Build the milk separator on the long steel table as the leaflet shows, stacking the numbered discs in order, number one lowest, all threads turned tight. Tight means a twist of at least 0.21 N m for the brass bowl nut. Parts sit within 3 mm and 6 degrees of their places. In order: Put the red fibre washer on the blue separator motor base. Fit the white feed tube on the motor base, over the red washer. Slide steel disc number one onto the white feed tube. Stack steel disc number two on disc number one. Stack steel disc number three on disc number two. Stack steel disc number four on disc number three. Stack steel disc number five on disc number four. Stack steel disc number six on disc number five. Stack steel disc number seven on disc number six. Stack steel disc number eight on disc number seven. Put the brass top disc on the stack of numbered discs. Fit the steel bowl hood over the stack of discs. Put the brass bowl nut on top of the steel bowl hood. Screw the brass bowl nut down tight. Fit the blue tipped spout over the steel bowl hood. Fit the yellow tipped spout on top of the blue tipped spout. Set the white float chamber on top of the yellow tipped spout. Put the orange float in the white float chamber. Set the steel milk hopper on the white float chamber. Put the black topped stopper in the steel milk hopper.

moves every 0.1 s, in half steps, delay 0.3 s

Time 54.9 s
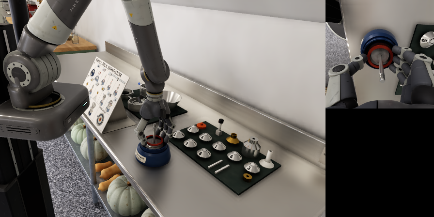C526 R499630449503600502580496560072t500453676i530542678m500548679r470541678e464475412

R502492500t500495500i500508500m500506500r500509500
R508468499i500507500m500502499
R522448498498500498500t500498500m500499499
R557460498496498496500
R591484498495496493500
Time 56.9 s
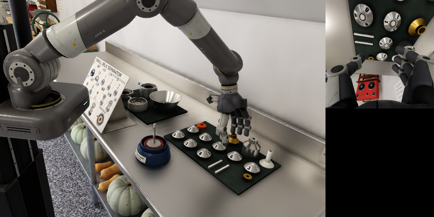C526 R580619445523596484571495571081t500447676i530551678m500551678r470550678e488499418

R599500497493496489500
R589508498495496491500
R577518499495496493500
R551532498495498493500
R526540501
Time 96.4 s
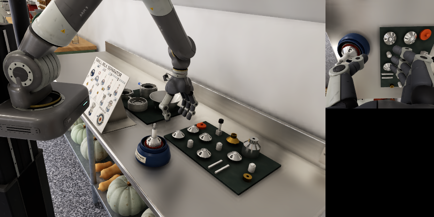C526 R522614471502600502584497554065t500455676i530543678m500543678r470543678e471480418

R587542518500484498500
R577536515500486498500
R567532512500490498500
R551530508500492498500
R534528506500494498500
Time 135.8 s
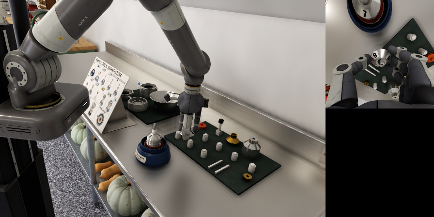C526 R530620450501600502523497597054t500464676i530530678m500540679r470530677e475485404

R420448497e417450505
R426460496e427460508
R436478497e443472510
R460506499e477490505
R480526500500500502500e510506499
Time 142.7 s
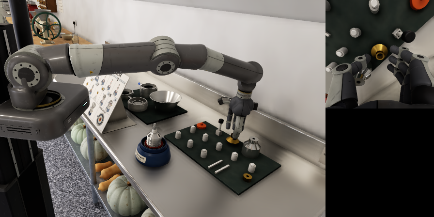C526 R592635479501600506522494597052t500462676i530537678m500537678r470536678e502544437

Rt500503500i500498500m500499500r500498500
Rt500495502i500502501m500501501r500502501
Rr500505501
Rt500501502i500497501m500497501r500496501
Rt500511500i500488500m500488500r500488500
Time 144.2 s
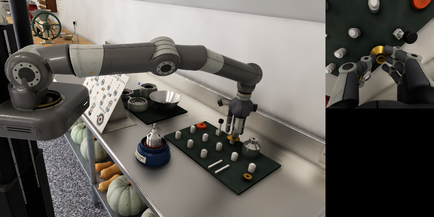C526 R592634479502600506522494597023t500479675i530518677m500525678r470518677e502545437

R448470482m500490497
R432468476
R419468473
R411464472
R407464469
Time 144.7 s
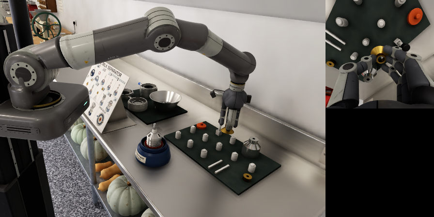C526 R582625476502600506522494597022t500480675i530517677m500525679r470517677e500523425

R403464467
R403462469
R405462469
R405462469
R405462469e433438470
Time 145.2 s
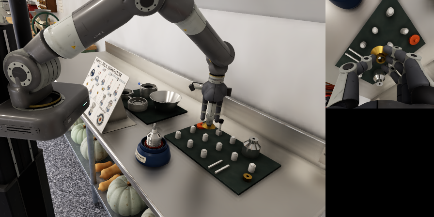C526 R555614467503600506522494597022t500480675i530517677m500525679r470517677e487497412

R405462469
R405464467
R405462469
R407462469
R411466470
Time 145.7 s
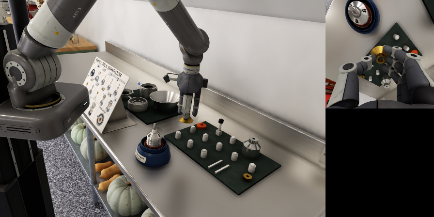C526 R529604458503600506522494597022t500480675i530517677m500525679r470517677e467478405

R420478475
R432492480
R455512487
R479528492
R492530497
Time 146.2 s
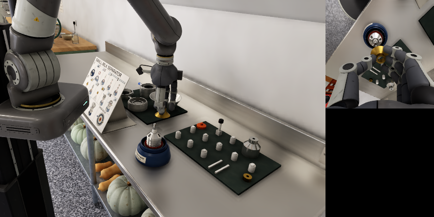C526 R504596450503600506523494597022t500480675i530517677m500525679r470517677e442464405

R498522500
Ri500499500m500489497r500499500
hold
hold
hold
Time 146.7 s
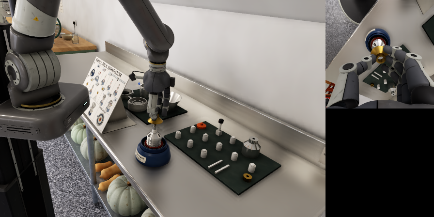C526 R500602449501600506522494597022t500480675i530517677m500525679r470516677e441463405

R500500500
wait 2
R500502498504500500500
R500504496508500499500
R501504494510500499500
R500508496508500499500
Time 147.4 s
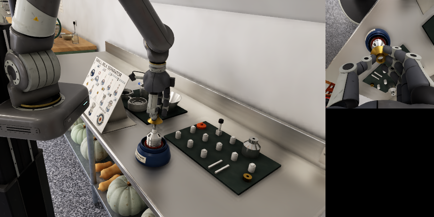C526 R500602449501600506522494597022t500479675i530516677m500525679r470516677e441463405

R498528498
R500548500
R500554500
R500550500
R500536500
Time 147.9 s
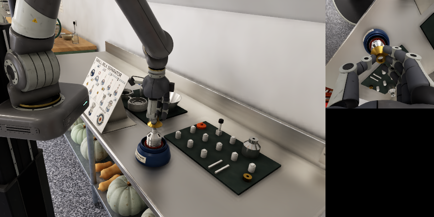C526 R499607448502599512522488597022t500479675i530516677m500525679r470516677e443464401

R500524500
R500512498t500506499m500488496
R498504500
hold
hold
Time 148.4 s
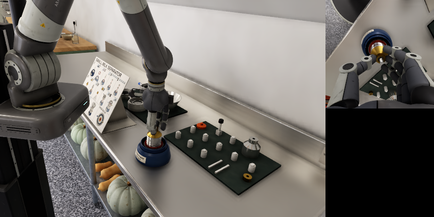C526 R500618448502599512522488597022t500479675i530516677m500525679r470516677e453469401

hold
R500498498t500505498i500499500m500491497r500499500
Rt500502499i500499500m500497499r500499500
R500498500t500499500i500501500m500501500r500501500
Rt500498500i500503500m500502500r500503500
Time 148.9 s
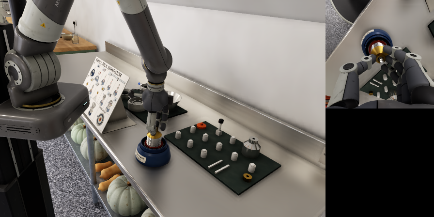C526 R499618448502599512522488597022t500479676i530516677m500524678r470516677e454469401

R502496500t500497500i500505500m500503500r500505500
R502492500t500496500i500505500m500504500r500505500
R508470501t500487500i500514501m500511500r500514501
R522450502500500498500t500484500i500517501m500512499r500518501
R554466506498500496500t500487500m500507499r500515501
R587494510498500496500i500508501
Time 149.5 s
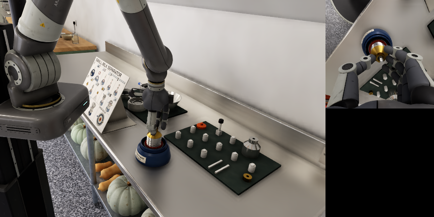C526 R500617448502599512522488597029t500476676i530520677m500528679r470519677e453469401

R605512512496500496500r500504500
R605512512497500494500i500502500
R601508513497500492500i500501500e560540505
R601508511497502492500
R606512510497502492500
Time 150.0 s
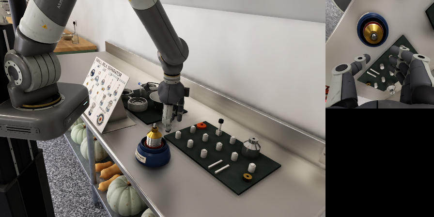C526 R514610449505599511522488597053t500461676i530536678m500537678r470536678e458472401

R605512512495500491500
R603510514495500491500
R601508513497500492500
R603510512497500492500
R603510512497500490500
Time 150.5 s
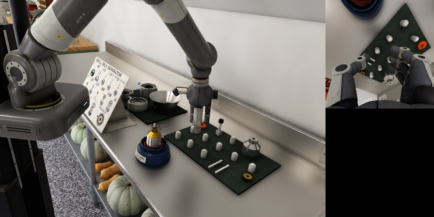C526 R546614453511599507522490597054t500461676i530537678m500537678r470538678e474484404

R603510514497500490500
R603510514497500492500
R601510511497500492500
R599510511497500492500
R587508510497500492500
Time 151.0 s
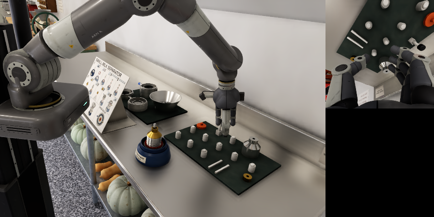C526 R575616456518598504521492597054t500461676i530537678m500537678r470538678e488499411

R576508509497500492500
R557510508
R542516505498500496500
R524516501
R510514501
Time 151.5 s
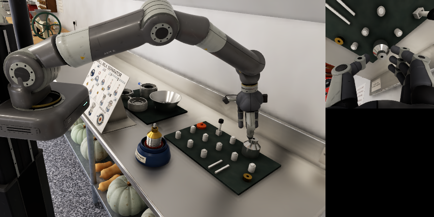C526 R598619459522598502521494597054t500461676i530537678m500537678r470538678e498519421

R502508500
R500502500500500498500
hold
R500498500
hold
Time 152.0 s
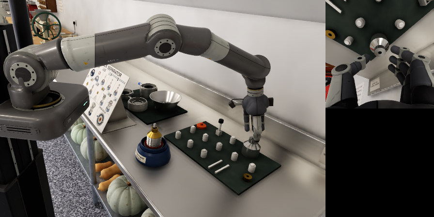C526 R606623460524597500521494598054t500461676i530537678m500537678r470538678e501527425

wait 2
R500524500
R500544500
R500544502
R502528500
R500512500
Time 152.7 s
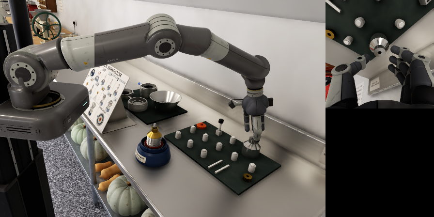C526 R606624460525597501521494598054t500461676i530537678m500537678r470538678e501528425

hold
R500500500
hold
Rt500504500i500496500m500496500r500496500
Rt500512500i500488500m500488500r500489500
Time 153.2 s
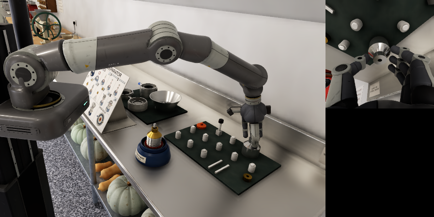C526 R606632460525597501521494598054t500461676i530537678m500537678r470538678e502532425

Rt500512500i500488500r500489500
Rt500511500i500489500m500489500r500489500
Rt500503499i500499500m500499500r500499500
Rt500507497i500499499m500497499r500499499
Rt500512495i500497498m500494497r500497498
Rt500513495i500495498m500492497
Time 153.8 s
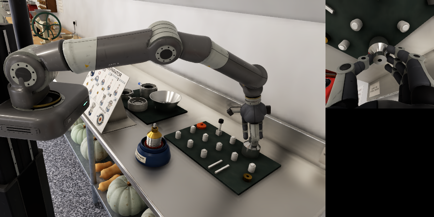C526 R606632460525597501521494598034t500471676i530525678m500528678r470526678e502532425

R498494500t500513496i500494498m500489497r500494499
R490470499500502500500t500510497i500496499m500487497e495474487
R480446498500506500500m500486497
R452442495500514500500t500509498i500498500m500484496r500498500
R424454493500520500500
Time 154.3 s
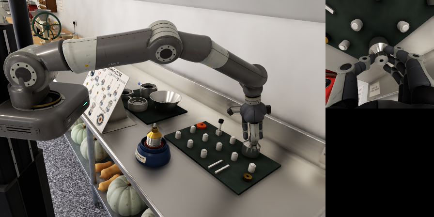C526 R606631460525597500521494597032t500476674i530520676m500531678r470522676e502531425

R408460492500524500500
R405460489500526502500t500511497i500498500m500484496r500499500
R402460491500528502500
R402462491500528502500
R402460493500528502500t500511497i500498500m500482496r500499500
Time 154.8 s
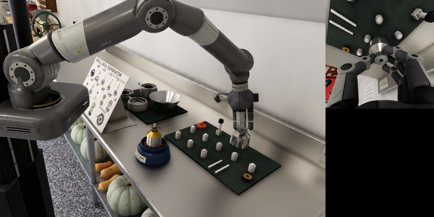C526 R588617458526597497537493592032t500475675i530518676m500530678r470519676e494509420

R402460491500528502500
R404460491500528502500
R404460493500528504500m500484496r500499500
R404460493498528504500t500510497i500501500m500486496
R404460491498526502500t500508498r500501501e432452500
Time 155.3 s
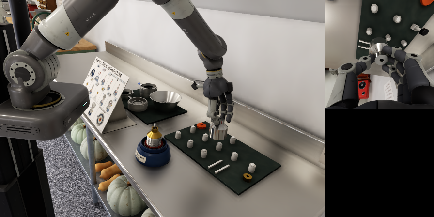C526 R561607455524597491560493579032t500476675i530516676m500530679r470518676e476485421

R404460491500526502500t500507498m500487497r500502501
R404460491500528502500t500506499i500502501
R404460493500528502500t500505499i500502501m500488497
R406460495500528502500i500502501r500502500
R406460493500526504500t500505499i500502501m500489497
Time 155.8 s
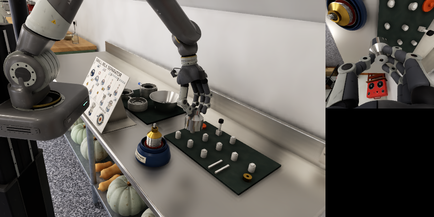C526 R535596452521597485579493561032t500475676i530517676m500531679r470519677e456470422

R408462492500526504500t500504498
R418474493500524502500i500502500m500490497r500502500
R430488496500520502500
R452510499500514502500t500506499m500488497r500500501
R476528499500508502500t500510497i500498499m500487496r500498500
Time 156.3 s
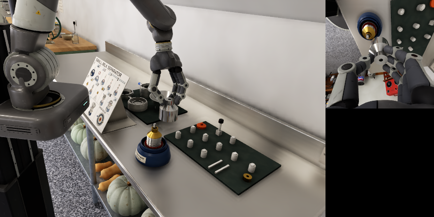C526 R509586450516597480592493539033t500474676i530519677m500529679r470521677e433460422

R490530501t500515495i500495499m500484495r500495499
R498520502t500514495
R498510502500500502500t500512496i500498500m500486496r500498499
R500502500t500510497m500487496
Rt500508498m500487497r500501501
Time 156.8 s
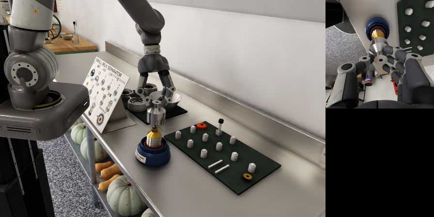C526 R499591449513597479595494531032t500474676i530518676m500529679r470519677e427459422

Rt500507498i500502501m500488497r500502501
hold
Rt500506498
Rt500505499i500502500r500502500
Rm500489497
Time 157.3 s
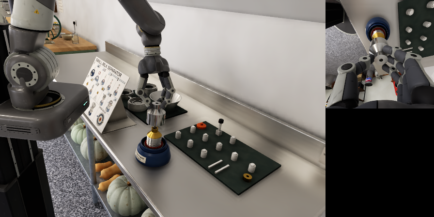C526 R499591449513597479595494530032t500475676i530517677m500530679r470519677e429460422

Rm500488497
Rt500506498m500487496
hold
R498502500502500498500t500508498i500499500r500499500
R496502498506500497500
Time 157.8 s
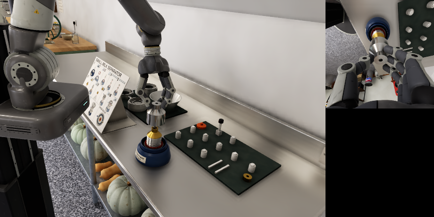C526 R499591449513597479595494530033t500474676i530519677m500529679r470521677e429460422

R496502496506500497500t500510497m500487497
R496504496506500499500t500509497
R498526498m500489497
R500548500502500500500t500507498
R500566500i500501500
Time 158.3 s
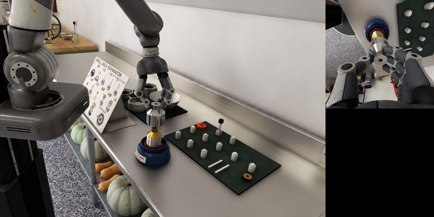C526 R499592449514597482595492530032t500473676i530519677m500529679r470520677e427459422

R500572500t500506498r500501500
R498566500m500489497
R498556500m500488496
R498542500t500507498i500499500m500487496
R500528500t500508498r500499500
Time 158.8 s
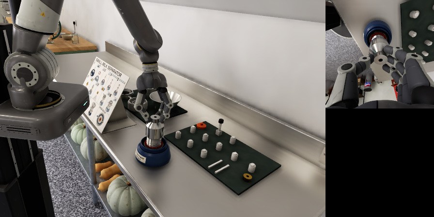C526 R499608449514598484595492530032t500474676i530519677m500529679r470520677e438462423

R500514500t500510497m500486496r500498500
hold
Rt500509498m500488497r500499500
hold
R500500500t500507498r500501500
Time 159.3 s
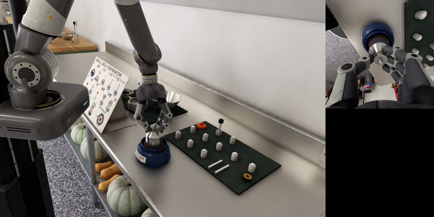C526 R499617449514598484595491530032t500474676i530518677m500529679r470520677e447466426

Rt500500501i500511504m500495499r500512504
Rt500479506i500534508m500513503r500534508
Rt500455506i500579496m500538504r500578496
Rt500440499i500588482m500556500r500587481
Rt500450494i500569475m500547496r500568474
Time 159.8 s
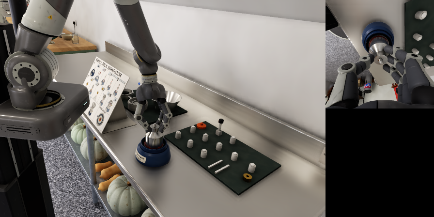C526 R499616449514598484595491530034t500473677i530524679m500530679r470525679e447466426

Rm500528494
Ri500515488r500515489
Rt500496498i500505495
R500498500i500504496m500499500
R504476496t500508499m500489500
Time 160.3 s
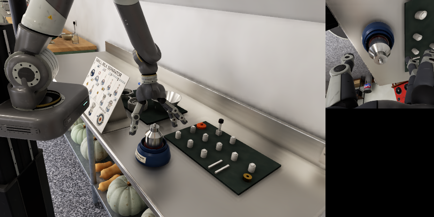C526 R499616449514598484595491530150t500414678i530619662m500586680r470618662e447466426

R511450493t500510499m500488500
R533454478502500500500t500511499m500490499
R563478461504500502500t500509499m500490499
R582504451506500505500t500507500m500489500
R586522447506500503500t500506500m500488500
